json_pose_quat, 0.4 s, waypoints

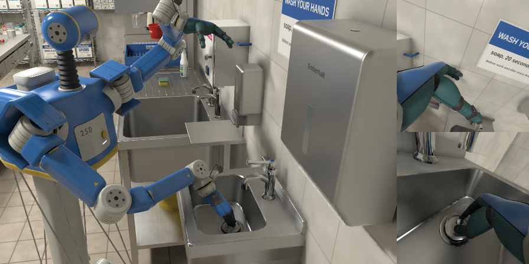R 627 86 877, 24 29 -93, 77 -63 0, 6, tips 15 32 124, 15 62 125, 7 45 63. L 488 263 1463, 72 -46 -51, -51 -86 5, 96, tips 15 12 123, 21 -106 124, 4 -106 125. Base. Camera 959 -894 1734, -38 82 -44, 91 42 0
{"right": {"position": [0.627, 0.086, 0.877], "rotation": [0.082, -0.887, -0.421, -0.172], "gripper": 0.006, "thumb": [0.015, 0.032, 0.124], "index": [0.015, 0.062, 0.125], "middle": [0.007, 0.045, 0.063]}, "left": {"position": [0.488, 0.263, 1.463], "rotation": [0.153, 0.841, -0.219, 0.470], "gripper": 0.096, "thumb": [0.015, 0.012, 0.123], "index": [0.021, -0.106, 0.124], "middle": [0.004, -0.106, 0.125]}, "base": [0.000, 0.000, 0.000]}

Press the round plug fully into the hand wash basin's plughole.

{"right": {"position": [0.627, 0.087, 0.861], "gripper": 0.000, "thumb": [0.017, 0.047, 0.119], "index": [0.018, 0.047, 0.120], "middle": [0.007, 0.045, 0.062]}, "left": {"rotation": [0.152, 0.841, -0.220, 0.471]}}
